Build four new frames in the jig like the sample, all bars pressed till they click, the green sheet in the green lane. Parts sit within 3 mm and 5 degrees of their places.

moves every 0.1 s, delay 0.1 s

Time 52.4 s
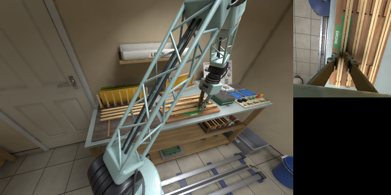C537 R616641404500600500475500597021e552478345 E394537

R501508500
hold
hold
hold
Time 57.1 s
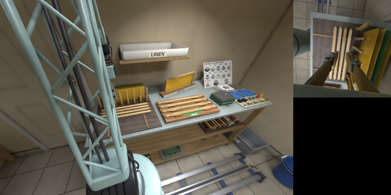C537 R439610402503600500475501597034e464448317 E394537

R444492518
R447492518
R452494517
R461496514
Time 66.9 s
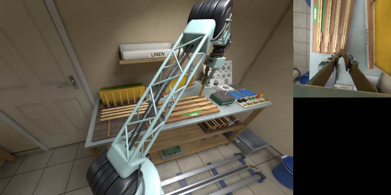C537 R638611453500600500475500597021e561500368 E394537

R500501500500500500513
R500500500
hold
hold
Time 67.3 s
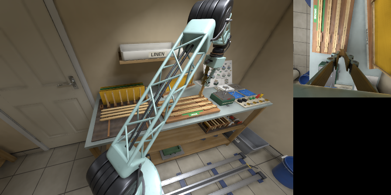C537 R638611453500600500475500597028e560499368 E394537

hold
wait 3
R500489500
R499478500
R496475498
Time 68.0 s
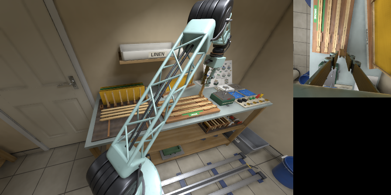C537 R638610453500600500475500597034e560499367 E394537

R491481496
R477488489
R463491483
R453495479
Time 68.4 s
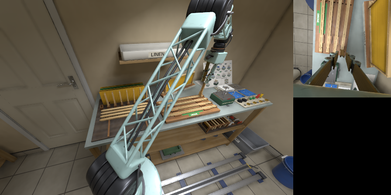C537 R633602450500600500475500597034e556493364 E394537

R449498478
R447501477
R446501478
R445501479
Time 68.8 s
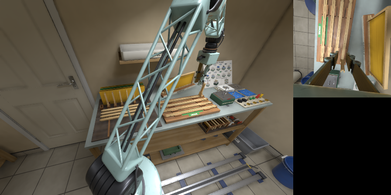C537 R613601442501600501475499597034e541478354 E394537

R445500481
R444500482
R444500483
R444500484
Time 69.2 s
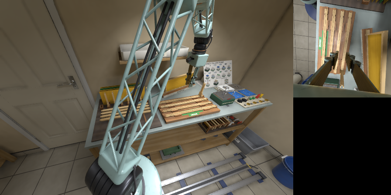C537 R593602434502600501475499597034e527466345 E394537

R444499485
R444500485
R444500485
R444500485
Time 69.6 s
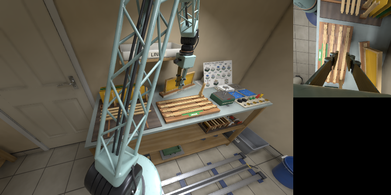C537 R567602427502600501475499597034e513459337 E394537

R444500485
R444500485
R444501485
R444501486
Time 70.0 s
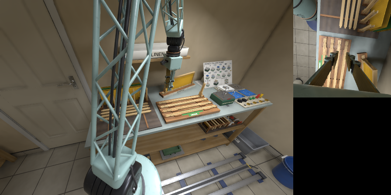C537 R544602420502600501475499597034e501453329 E394537

R443501486
R444501487
R444500486
R444500487
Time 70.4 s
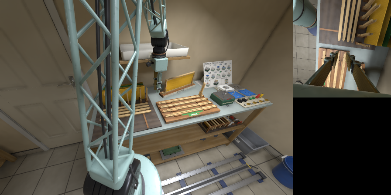C537 R520603414502600501475500597034e491449321 E394537

R443500487
R443501487
R443501486
R443501485
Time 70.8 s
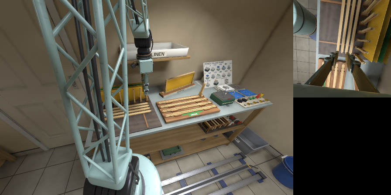C537 R497603408502600501475500597034e482447314 E394537

R443500486
R443500487
R442501489
R442502493
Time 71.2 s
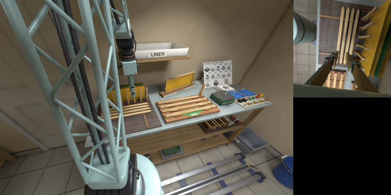C537 R474603401503600501475500597034e476445308 E394537

R441501497
R441501505
R442500512
R445501521
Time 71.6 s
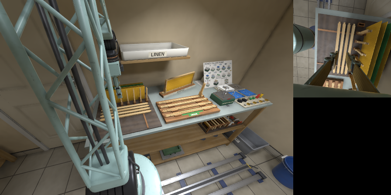C537 R450604399503600501475500597034e469446309 E394537

R447501526
R451501529
R457502529
R466503526
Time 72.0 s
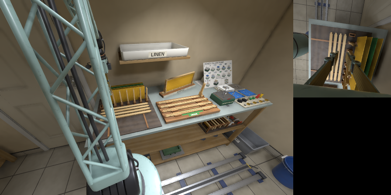C537 R431604406502600500475500597034e460449319 E394537

R474503522500500503500
R482504516
R489504511
R494503506
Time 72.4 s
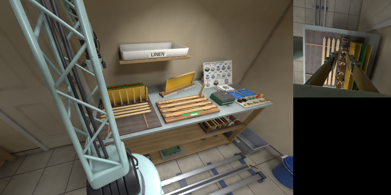C537 R417605416501600499475501597034e454453328 E394537

hold
hold
hold
hold
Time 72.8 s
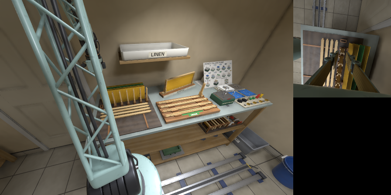C537 R416606418500600499475501597034e454453330 E394537

R500508501
R500517501
R500523501
R500521500
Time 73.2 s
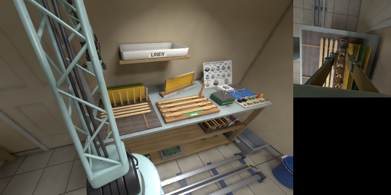C537 R416610418500600500475500597034e453454331 E394537

R500515500
R500511500
hold
hold
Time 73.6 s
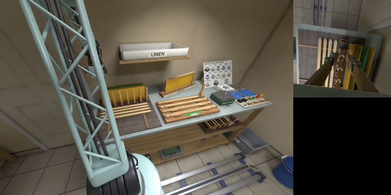C537 R416616418500600499475501597034e452456335 E394537

R500500500
R500500500501500500476
hold
hold
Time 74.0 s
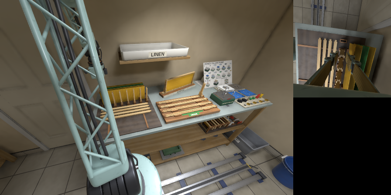C537 R416617418500600500475500597034e451456335 E394537

hold
hold
hold
R500495500
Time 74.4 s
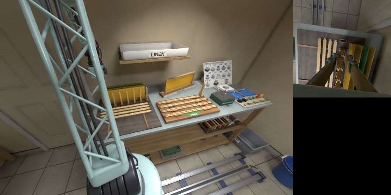C537 R416617418500600500475499597021e452456335 E394537

R500487500
R500484500
hold
R500498500
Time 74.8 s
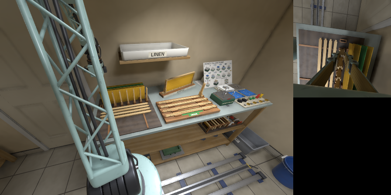C537 R416613418500600501475499597021e453454333 E394537

hold
hold
R500492500
R502484498
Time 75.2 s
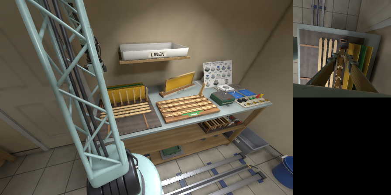C537 R416612418500600500475499597021e453454332 E394537

R510482491
R520487484
R534492475
R544495470
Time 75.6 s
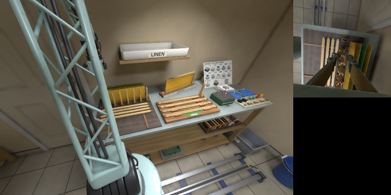C537 R420606414499600501475499597021e457452326 E394537

R550498470
R553500473
R556500479
R558500486
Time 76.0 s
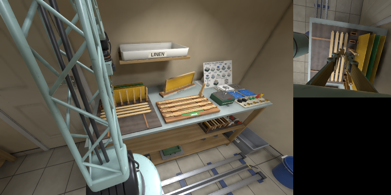C537 R439605403497600502475498597021e467447312 E394537

R559500495
R560500502
R560499509
R559499512
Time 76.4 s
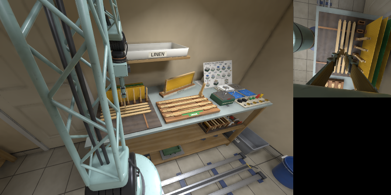C537 R463605400497600501475498597021e474445308 E394537

R559499514
R559500514
R559500515
R559500514
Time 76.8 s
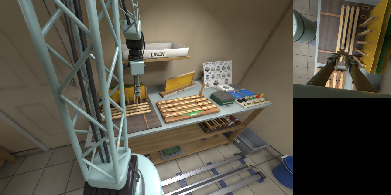C537 R487604405497600500475499597021e481446312 E394537

R559500513
R560500513
R560500513
R560500512
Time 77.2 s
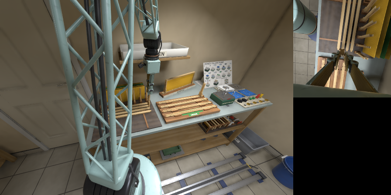C537 R511604410497600500475499597021e489448319 E394537

R559500513
R560500514
R560500514
R559501514
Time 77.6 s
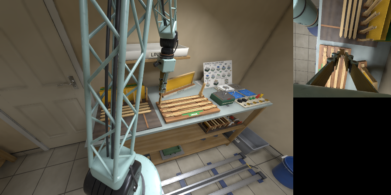C537 R536604415497600500475499597021e499452326 E394537

R559501514
R559501515
R560500514
R560500515
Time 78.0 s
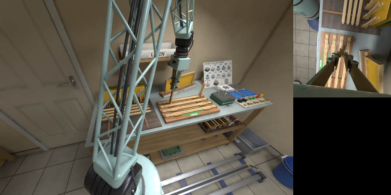C537 R560604421498600500475499597021e511457334 E394537

R560501514
R559501514
R560501514
R560501514501500498500
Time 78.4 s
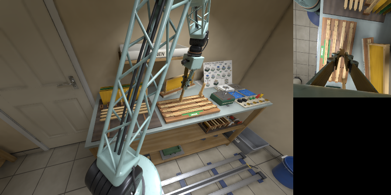C537 R581604425498600500475500597021e524464342 E394537

R560501514
R560501514
R559500514
R559501514
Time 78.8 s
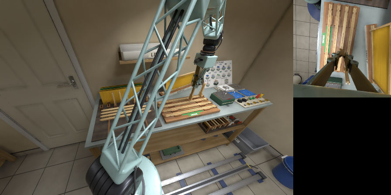C537 R608603432498600500475499597021e539473349 E394537

R556501513
R552502512
R543502510
R534504509
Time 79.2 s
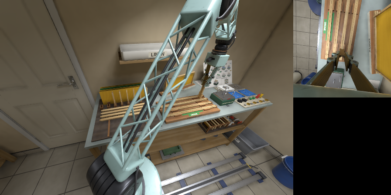C537 R630603437498600500475499597021e554485355 E394537

R523505506
R514506504
R506503502
R502501501
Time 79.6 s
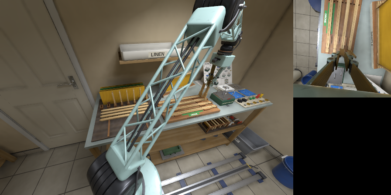C537 R641605439499600500475499597021e560492358 E394537

hold
hold
hold
R500505501
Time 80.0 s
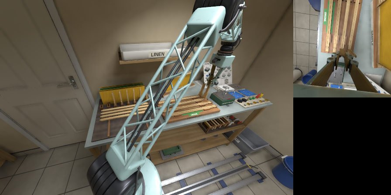C537 R641605439500600501475499597021e560492358 E394537

R500511501
R500513501
R500510500
R500508500
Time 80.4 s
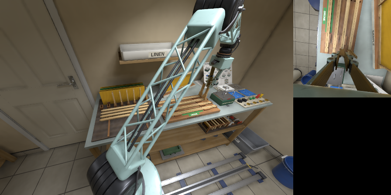C537 R641608439499600500475499597021e561493359 E394537

R500508500
R500508500
R500507499
R500509500
